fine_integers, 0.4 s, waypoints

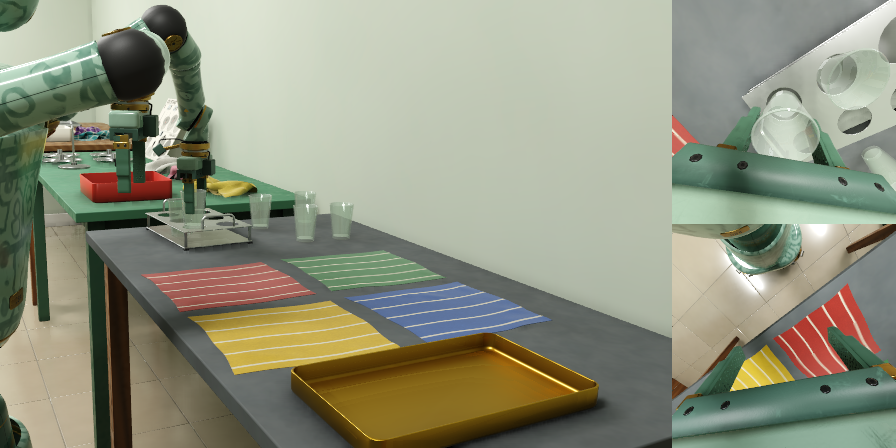R 343 62 218, 0 0 -100, 0 100 0, 110. L 394 512 94, 0 1 -100, 25 97 1, 61. Base. Camera 611 -1193 400, 7 98 -20, 100 -6 3
34327,6155,21799,8,-31399,6,11000,39398,51226,9401,-4028,-31150,-124,6134,0,0,0

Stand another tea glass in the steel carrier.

34307,6139,21810,7,-31406,4,11000,39421,51184,8418,-4029,-31156,-141,5857,0,21,0
